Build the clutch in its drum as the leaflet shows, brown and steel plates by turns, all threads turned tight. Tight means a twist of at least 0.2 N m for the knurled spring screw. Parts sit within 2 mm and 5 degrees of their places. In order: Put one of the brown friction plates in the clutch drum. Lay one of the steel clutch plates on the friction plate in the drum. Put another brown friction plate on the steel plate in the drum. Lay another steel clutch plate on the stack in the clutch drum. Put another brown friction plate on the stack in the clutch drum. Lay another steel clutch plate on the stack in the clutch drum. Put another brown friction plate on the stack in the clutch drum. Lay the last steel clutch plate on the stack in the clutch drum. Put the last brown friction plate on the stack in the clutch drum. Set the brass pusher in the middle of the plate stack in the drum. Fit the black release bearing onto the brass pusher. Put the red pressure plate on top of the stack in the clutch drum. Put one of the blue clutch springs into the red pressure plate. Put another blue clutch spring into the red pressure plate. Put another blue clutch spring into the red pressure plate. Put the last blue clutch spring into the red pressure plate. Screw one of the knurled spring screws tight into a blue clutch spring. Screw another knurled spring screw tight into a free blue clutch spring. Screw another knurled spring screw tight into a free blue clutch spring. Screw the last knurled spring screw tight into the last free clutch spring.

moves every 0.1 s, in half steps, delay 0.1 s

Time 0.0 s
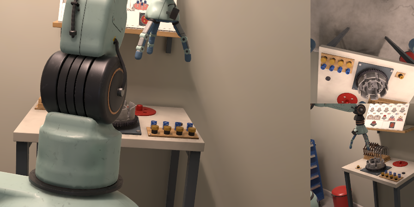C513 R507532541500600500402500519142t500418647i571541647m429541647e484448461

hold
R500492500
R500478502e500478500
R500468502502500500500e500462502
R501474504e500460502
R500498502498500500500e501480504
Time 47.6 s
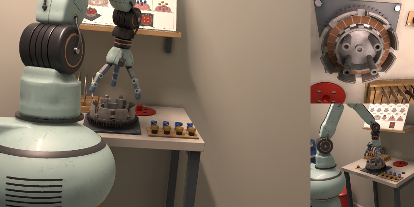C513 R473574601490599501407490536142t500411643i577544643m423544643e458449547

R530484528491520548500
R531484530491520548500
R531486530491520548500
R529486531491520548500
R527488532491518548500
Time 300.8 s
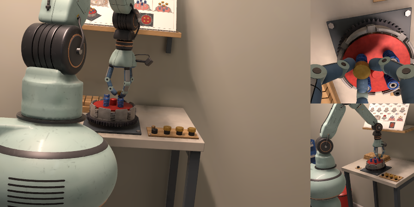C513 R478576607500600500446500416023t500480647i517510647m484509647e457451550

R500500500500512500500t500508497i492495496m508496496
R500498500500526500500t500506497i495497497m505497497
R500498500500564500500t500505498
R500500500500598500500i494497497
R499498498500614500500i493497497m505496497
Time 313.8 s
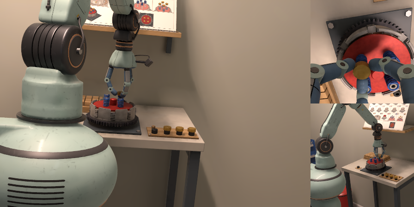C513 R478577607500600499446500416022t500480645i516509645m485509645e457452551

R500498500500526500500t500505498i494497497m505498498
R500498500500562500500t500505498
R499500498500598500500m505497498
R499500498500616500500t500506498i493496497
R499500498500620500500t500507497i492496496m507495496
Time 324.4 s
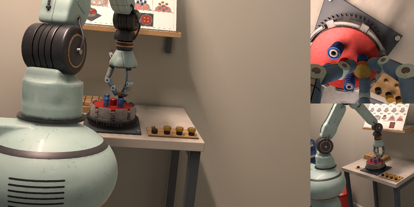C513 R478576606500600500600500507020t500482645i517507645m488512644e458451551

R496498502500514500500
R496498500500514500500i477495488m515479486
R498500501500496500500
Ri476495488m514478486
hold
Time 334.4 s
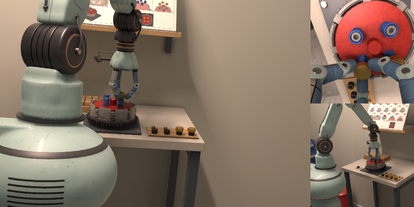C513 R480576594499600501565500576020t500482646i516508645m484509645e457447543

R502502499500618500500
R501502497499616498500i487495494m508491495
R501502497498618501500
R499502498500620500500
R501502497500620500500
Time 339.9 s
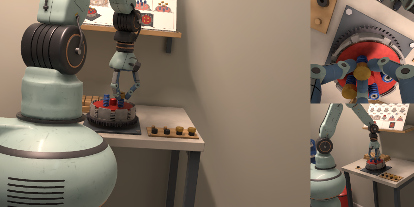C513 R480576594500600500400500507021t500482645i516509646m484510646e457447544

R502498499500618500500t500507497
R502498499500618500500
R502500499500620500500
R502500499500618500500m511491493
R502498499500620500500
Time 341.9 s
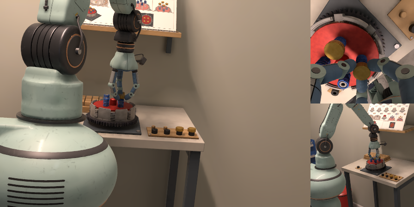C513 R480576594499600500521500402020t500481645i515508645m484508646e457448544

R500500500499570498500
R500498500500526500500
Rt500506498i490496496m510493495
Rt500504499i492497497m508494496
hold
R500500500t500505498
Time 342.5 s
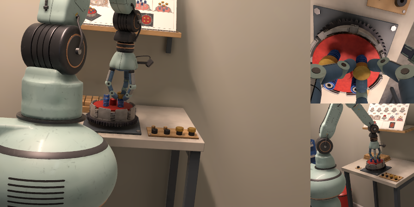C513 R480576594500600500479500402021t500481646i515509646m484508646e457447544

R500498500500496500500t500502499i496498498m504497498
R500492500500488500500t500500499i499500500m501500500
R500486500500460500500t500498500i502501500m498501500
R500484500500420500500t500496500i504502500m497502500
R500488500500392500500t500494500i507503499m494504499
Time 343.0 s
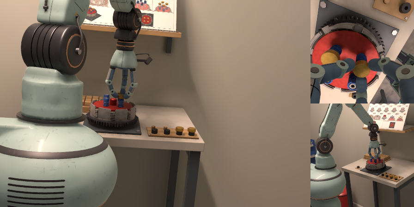C513 R480574594500600500501500400025t500479646i517510646m482509647e457447543

R500494500500382500500i506503500m495504500
R500498500500382500500
R500500500500380500500t500499501
R500500500500382500500i501501501
R500500500501380502500
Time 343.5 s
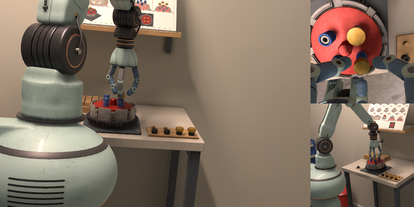C513 R480573594500600500589500455037t500473646i523513646m477513646e456446542

R500500500499380503500
R500500500500380500500
R501500502500380500500
R500500500500382500500
R500502500500382500500
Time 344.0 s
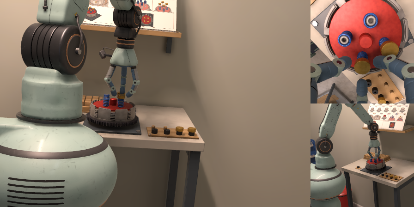C513 R480573594500600500579500561038t500473647i524513647m477513646e456446542

R500500500500382500500
R500500500500382500500
R500500500500380500500
R500500500500382500500
R500500500498382501500
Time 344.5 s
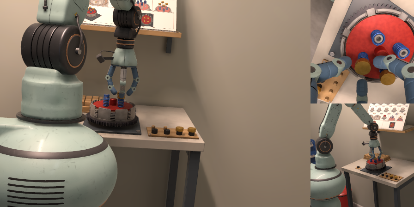C513 R480573594500600500480500598038t500473647i524513647m477513646e456446542

R500500500498382501500
R500500500500382500500
R500500500500382500500t500503499i496498499m503499499
R500500500500380500500t500507498i492495497m507496498
R500502500501380502500t500503499i497498499m503499499
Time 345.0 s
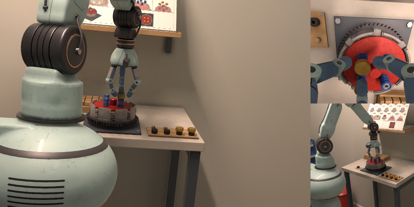C513 R480573594500600499407500536037t500474647i523513647m477513646e456446542

R500506500501382502500t500499501i501501501m499501501
R500512500500382500500t500497501
R500516500500380500500m498501501
R500512500500408500500t500510500i492495500m509495500
R500506500500456500500t500503499i496498499m504498499
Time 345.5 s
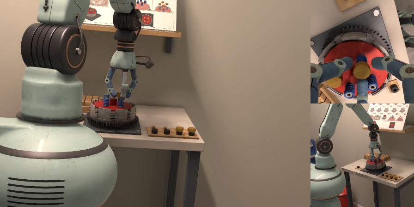C513 R480576594500600499433499426033t500476647i521512647m479512646e457447543

Rt500503500i496498500m503498500
Rt500501500
R500500500502508499500t500506499i494496498m506496498
R500500500502518499500t500510496i489493494m512493494
R500500500500544500500t500508497i490494495m511494495
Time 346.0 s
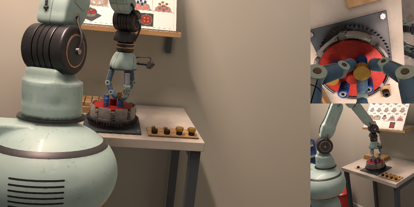C513 R480576594500600500438500422022t500481647i516509647m483510647e457447544

R500500500500582500500
R500500500500608500500t500507497m509494496
R500500500500616500500i489496495m509493495
R500500500500620500500t500509496i488495494m510492494
R500500500500620500500t500510495i486494493m512491493
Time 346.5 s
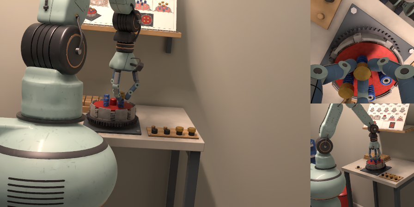C513 R480576594500600500401500485021t500482646i516508646m484510646e457447544

R500500500500620500500
R500500500500620500500
R500498500500618500500
R502498499500618500500i486494493
R502500499500618500500
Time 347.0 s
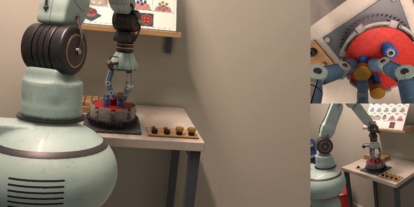C513 R480576594500600500452500588020t500482646i516509646m484510646e457447544

R502500499500618500500
R502498499500618500500
R502500499500618500500
R502500499500618500500
R502498499500618500500
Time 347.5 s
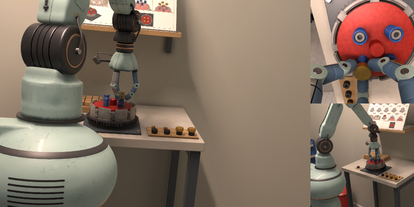C513 R479577594500600500557500582020t500482646i516509646m485510646e457448544

R502500499500618500500
R502500499500620500500
R502498499500620500500i485495493m511490494
R501500497500620500500
R501500497500620500500
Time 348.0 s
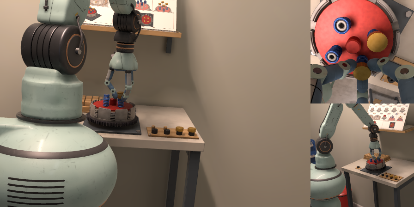C513 R480577595500600500599500486020t500482646i515508646m484509646e457448544

R501500497499618498500
R499500498499620498500
R499500498500616500500
R499500498500620500500
R500500500500618500500
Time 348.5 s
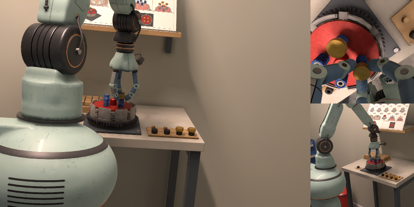C513 R480577594500600500532500405020t500482646i515508646m484509646e457448544

R500500500500592500500
R500500500500546500500
Rt500509496i488496494m510493494
Rt500507497i491497496m508494496
hold
R500496500500496500500t500504499i495499498m505497498
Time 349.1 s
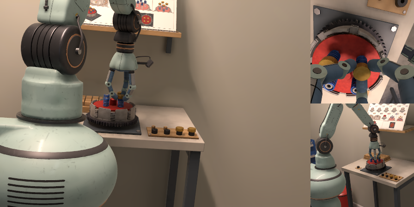C513 R480577594500600500479500402020t500482646i515509646m483509646e457448544

R500490500500488500500t500501500i499500500m501500500
R500486500500462500500t500498500i502501500m498501500
R500482500500420500500t500496499i504501499m497502499
R500486500500390500500t500493499i508503499m494504499
R500494500500382500500t500494500i507503500
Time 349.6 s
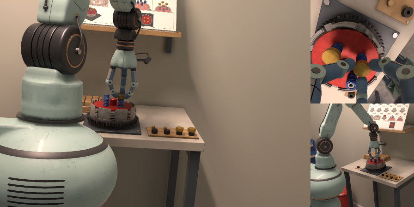C513 R480575594500600500501500400025t500479647i516511647m481510647e457447542

R500500500500380500500m497502501
R500500500500382500500i502501501
R500500500498382501500
R500500500498382501500
R500500500501382502500
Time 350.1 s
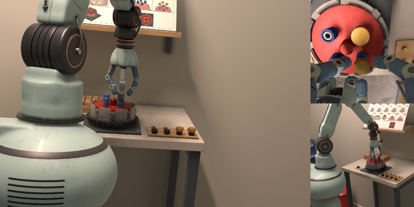C513 R480573594500600499594499466038t500473646i524513647m476513647e456446542

R500500500501382502500
R500500500500380500500
R500500500500382500500
R500500500500380500500
R500500500500384500500
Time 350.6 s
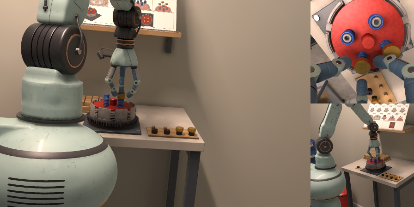C513 R480573594500600500571500570038t500473646i524514647m477513647e456446542

R500500500500382500500
R500500500498380501500
R500500500498380501500
R500500500500382500500
R500500500500384500500
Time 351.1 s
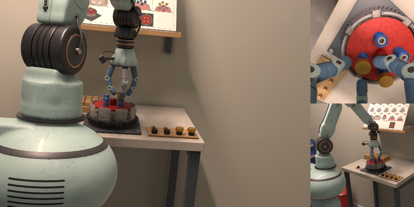C513 R480573594500600499469501595038t500473646i524514647m477513647e456446542

R500500500500384500500
R500500500501380502500t500502500i496498499m504498499
R500500500500380500500t500506498i492495497m509496497
R500502500500380500500t500502500i497498499m504498499
R500508500500382500500i501501501m498501501
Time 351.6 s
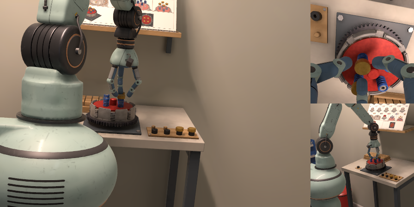C513 R480573594500600500401500515032t500475646i521512646m480511646e456446542

R500512500500380500500t500498501
R500514500500382500500m497502501
R500512500500408500500t500510500i491495500m504498500
R500506500500454500500i491495500m507496500
Rt500501500i497498499m504498499
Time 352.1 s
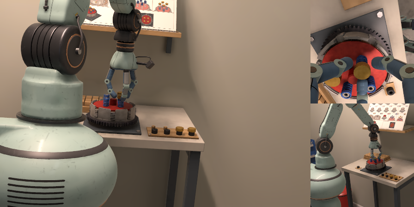C513 R480576594500600500432500426033t500476646i521512647m479512647e457447544

R499500498500502500500t500503497i494496496m508495496
R499502498500510500500t500508495i489493493m512493493
R500500500500518500500t500507497i492495496m510495496
R500498500500542500500
R500498500500582500500
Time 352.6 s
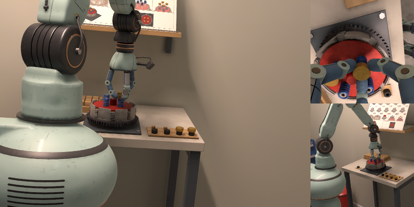C513 R480577594500600499436500423021t500481646i516508646m483510646e457448544

R500500500500608500500m508494496
R500500500500616500500i491497496m508493496
R500500500500618500500t500507497i489496495m509492495
R502500499500618500500t500508496i488495494m510491494
R502500499500618500500t500509496i487495494m511491494
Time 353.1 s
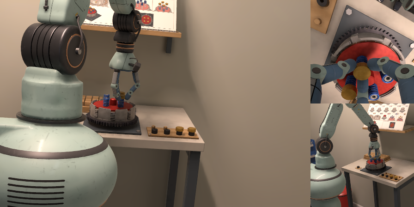C513 R480576594500600500400500496021t500481646i516508646m484510646e457448544

R500500500499618498500
R500498500499618498500
R502500499500616500500m511490494
R502500499500620500500
R502498499500620500500
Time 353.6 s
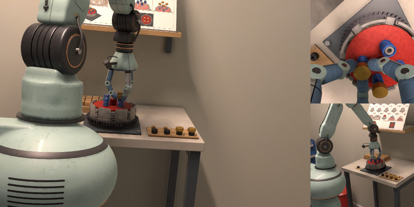C513 R479577594500600500461500592020t500482645i516508646m484510646e457448544

R502500499500618500500
R502500499500618500500
R502500499500620500500
R502500499500620500500
R501500497500618500500m510490493
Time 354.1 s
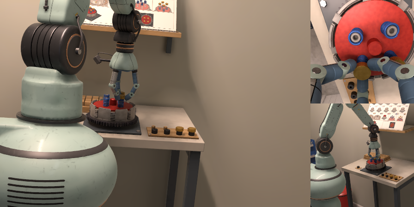C513 R480577594500600500566500575020t500482646i516508646m485510646e457448544

R501500497500618500500
R501500497500618500500
R499500498500616500500m509490494
R499500498500618500500
R500500500500620500500
